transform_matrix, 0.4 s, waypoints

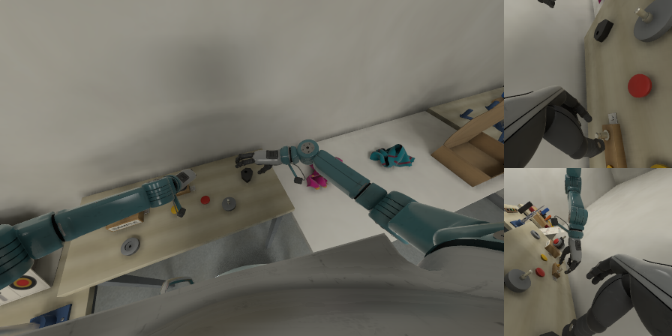R 473 -97 131, 29 50 -82, 15 82 55, 85, tips 15 -3 124, 21 97 125, 4 97 125. L 506 168 61, 34 35 -87, -72 70 0, 22, tips 15 -21 125, 15 -72 126, 6 -43 74. Base. Camera 98 -17 651, 58 -14 -80, -23 -97 0
right matrix: -0.946 0.154 0.285 0.473 0.283 0.821 0.496 -0.097 -0.158 0.550 -0.820 0.131; gripper: 0.085; thumb: 0.015 -0.003 0.124; index: 0.021 0.097 0.125; middle: 0.004 0.097 0.125
left matrix: -0.611 -0.716 0.339 0.506 -0.626 0.699 0.347 0.168 -0.485 0.000 -0.874 0.061; gripper: 0.022; thumb: 0.015 -0.021 0.125; index: 0.015 -0.072 0.126; middle: 0.006 -0.043 0.074
base: 0.000 0.000 0.000

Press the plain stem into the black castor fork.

right matrix: -0.893 -0.208 0.399 0.482 -0.073 0.942 0.328 -0.108 -0.444 0.264 -0.856 0.099; thumb: 0.015 -0.004 0.125; index: 0.021 0.097 0.126; middle: 0.004 0.096 0.125
left matrix: -0.610 -0.716 0.338 0.506 -0.629 0.698 0.344 0.168 -0.482 -0.003 -0.876 0.061; gripper: 0.021; index: 0.015 -0.072 0.125; middle: 0.006 -0.043 0.075
base: 0.000 0.001 0.000
